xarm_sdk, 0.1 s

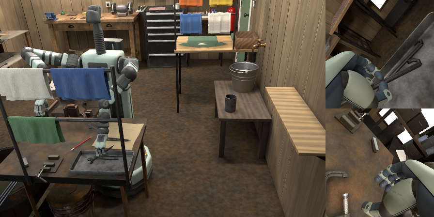R 426 -263 885, -1 0 -100, 100 -1 -1, 39, tips 12 13 104, 18 65 105, 3 65 105, -11 65 102. L 663 229 801, 0 1 -100, -99 -16 0, 0, tips 15 -30 90, 15 -48 92, 6 -38 54, -8 -36 48. Base. Camera 1741 892 1724, -85 -24 -47, -25 97 -4
right.set_servo_cartesian([426.3, -263.1, 884.6, -179.5, -0.1, 89.7])
right.set_gripper_position(416)
right.move_thumb(12.0, 13.3, 104.3)
right.move_index(17.9, 65.4, 105.0)
right.move_middle(2.8, 65.3, 105.2)
right.move_ring(-11.0, 65.5, 101.9)
left.set_servo_cartesian([663.2, 229.1, 801.2, -179.8, 0.3, -81.1])
left.set_gripper_position(0)
left.move_thumb(14.5, -30.4, 90.3)
left.move_index(15.3, -47.7, 91.8)
left.move_middle(5.7, -37.8, 53.8)
left.move_ring(-8.2, -35.6, 47.8)
base.move(0.0, 0.0, 0.0)

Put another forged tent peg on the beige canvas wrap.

right.set_servo_cartesian([426.1, -262.9, 884.8, -179.5, -0.1, 89.7])
right.set_gripper_position(418)
right.move_thumb(12.1, 13.1, 104.3)
right.move_index(17.9, 64.8, 105.0)
right.move_middle(2.9, 65.1, 104.5)
right.move_ring(-10.9, 65.7, 101.9)
left.set_servo_cartesian([652.7, 227.8, 807.4, -179.8, 0.3, -81.0])
left.move_thumb(14.6, -33.8, 88.8)
left.move_index(16.0, -43.7, 89.7)
left.move_middle(5.7, -37.3, 54.1)
left.move_ring(-8.2, -34.9, 48.5)
base.move(-0.1, 0.0, 0.0)
